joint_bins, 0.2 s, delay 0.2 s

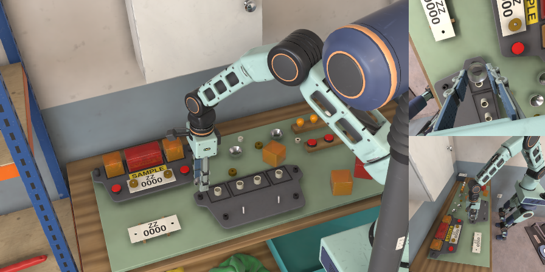R joints -33 47 0 87 6 42 118, 507 329 105, 2 9 -100, 100 1 2, 43. Torso joints 428. Base. Camera -565 561 1187, 74 -18 -64, -30 -95 -8

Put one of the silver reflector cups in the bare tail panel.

131 130 128 133 129 122 125 72 128 128 128 128
